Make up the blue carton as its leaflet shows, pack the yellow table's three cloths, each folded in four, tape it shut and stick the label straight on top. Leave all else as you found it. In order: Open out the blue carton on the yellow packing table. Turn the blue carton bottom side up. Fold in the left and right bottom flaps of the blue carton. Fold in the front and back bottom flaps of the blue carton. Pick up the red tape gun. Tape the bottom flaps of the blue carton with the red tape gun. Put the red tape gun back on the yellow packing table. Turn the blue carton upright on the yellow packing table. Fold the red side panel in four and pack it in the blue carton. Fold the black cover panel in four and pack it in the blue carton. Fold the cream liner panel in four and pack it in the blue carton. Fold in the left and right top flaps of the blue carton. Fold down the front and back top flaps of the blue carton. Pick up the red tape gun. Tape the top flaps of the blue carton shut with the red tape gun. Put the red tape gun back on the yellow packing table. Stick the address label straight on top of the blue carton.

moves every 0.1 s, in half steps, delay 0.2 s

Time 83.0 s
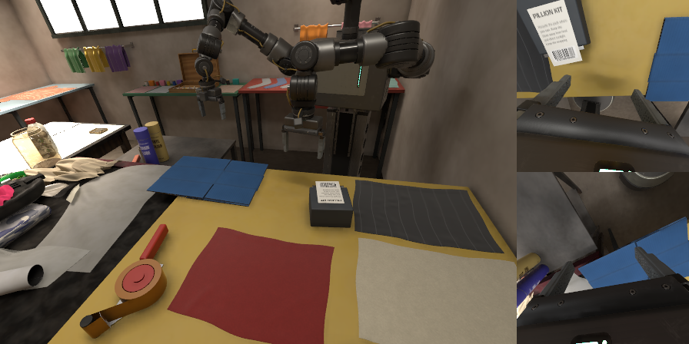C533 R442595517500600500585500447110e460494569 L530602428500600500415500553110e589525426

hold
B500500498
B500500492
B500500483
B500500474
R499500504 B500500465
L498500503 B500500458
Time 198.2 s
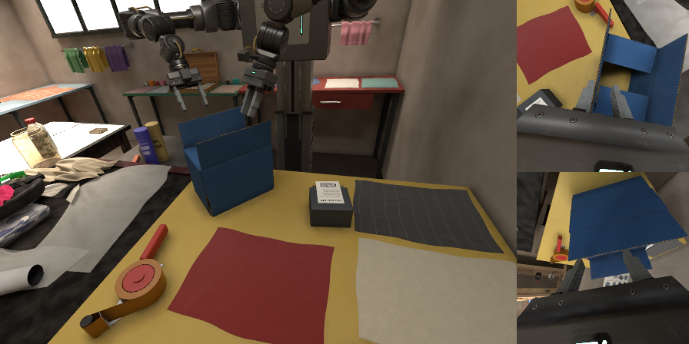C533 R441567458530582452585500553070e377500535 L487565425458587474448501585030e571481430

R505548489 L498542499e497524498
R503524495
L500502503
hold
hold
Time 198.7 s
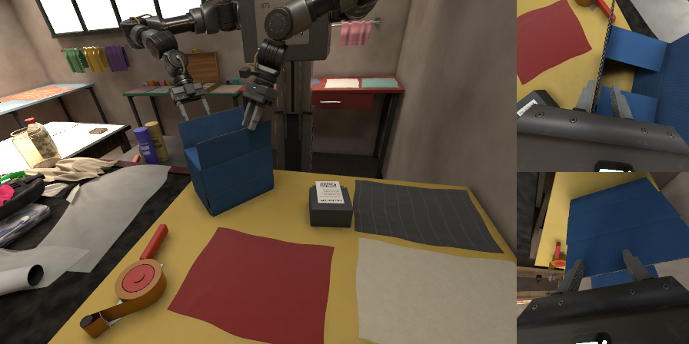C533 R442576456530582452585500553070e378506533 L486573425458587474448501585030e570487429

R506500492 L493500510
R510500483 L488500521
R514500478 L484500526
R515500476 L487500525
R515500476 L486502522
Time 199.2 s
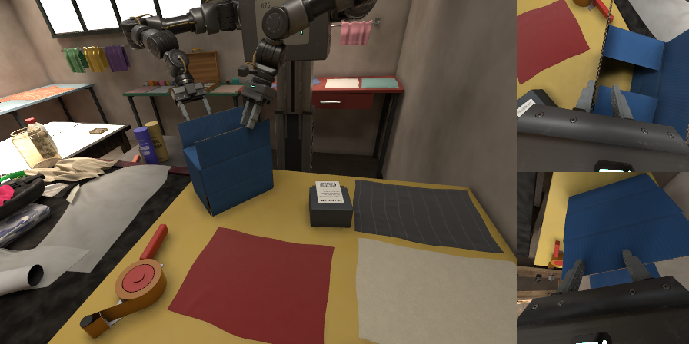C533 R443576454530582452585500553070e379506530 L484573428458587473447501585031e567487430

R517500476 L488502521
R516504474 L488506521502500501500
R516508474 L486508522
R516512474 L486510522
R517514476 L488510521
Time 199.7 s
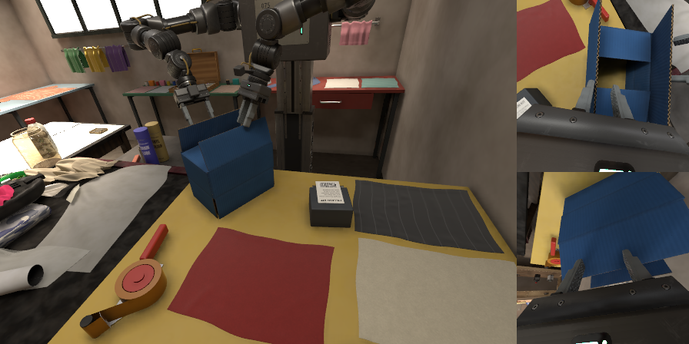C533 R447577448530582452585500553070e382507523 L481573433458587473447501585031e563487431

R515518476 L489512519
R515522476 L488514521
R514528473 L484516526
R514534470 L482518529506502502507
R513534472e518516471 L482518529
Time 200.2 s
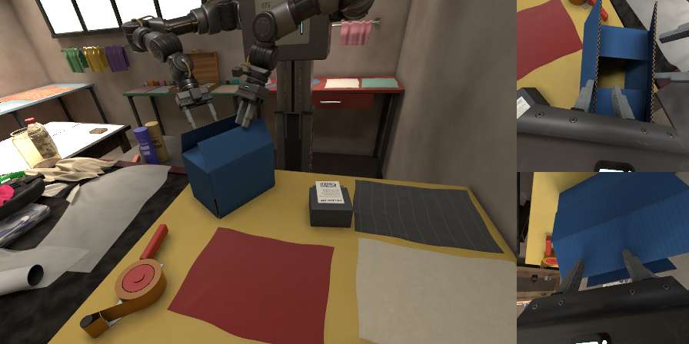C533 R450578444533582453584498555070e384508520 L480575435460586469446505584035e559488432

Re514508473
hold
hold
hold
hold
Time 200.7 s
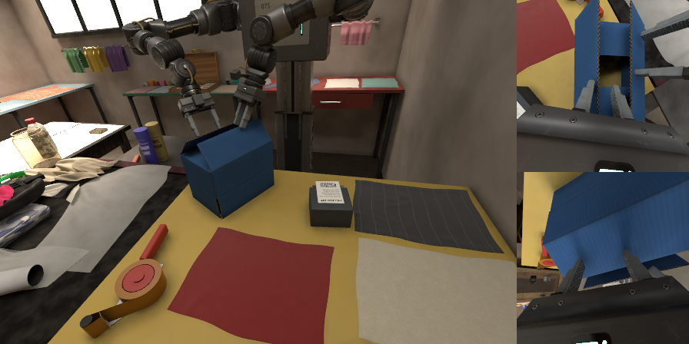C533 R452582441532582452584498554070e386510516 L478577438458587473447501585031e558490432

hold
hold
hold
R504518491 L494514508
R508530486 L488524516e481514506
R506536485 L488534521e480518508
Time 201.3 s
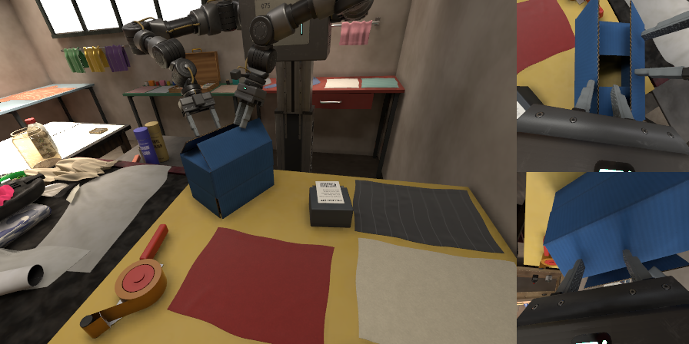C533 R451582441531582452585499553070e386510516 L478577439458587473447501585031e557491432

R501536488 L486536520
R499528492 L488538516
R496522495 L493540513
L497540508
R497510498 L498538503
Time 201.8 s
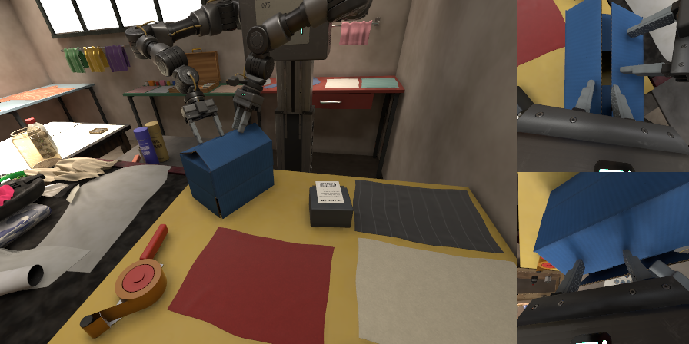C533 R453588439532582452585498553070e388514514 L475584443457586473447501585031e552496434

L499526502
hold
hold
hold
hold
